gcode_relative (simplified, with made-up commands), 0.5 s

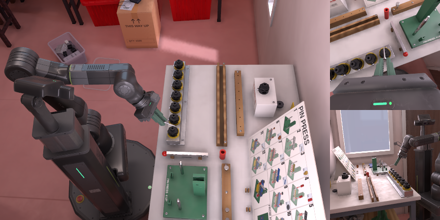R -86 -349 112, -25 -47 -85, -87 48 -1, 9. Base. Camera -758 -384 1155, 57 1 -82, -13 -99 -11

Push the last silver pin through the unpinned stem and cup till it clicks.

G91 G1 X2.6 Y48.1 Z-43.4 A-9.9 B5.5 C14.0 S0.3
